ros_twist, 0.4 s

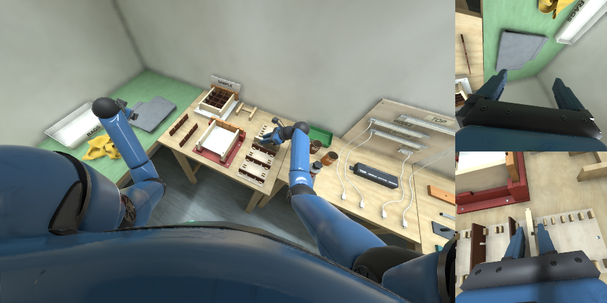R 644 -96 56, 18 62 -76, 96 -29 0, 28. L 530 589 261, 57 48 -67, -5 83 55, 94. Base. Camera 97 13 771, 51 10 -85, 19 -98 0

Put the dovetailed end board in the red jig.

right_twist: {linear: {x: 0.000, y: -0.001, z: -0.002}, angular: {x: 0.00, y: 0.00, z: 0.00}}
right_gripper: {position: 0.000}
left_twist: {linear: {x: 0.000, y: 0.000, z: 0.000}, angular: {x: 0.00, y: 0.00, z: 0.00}}
left_gripper: {position: 0.094}
cmd_vel: {linear: {x: 0.000, y: 0.000}, angular: {z: 0.000}}
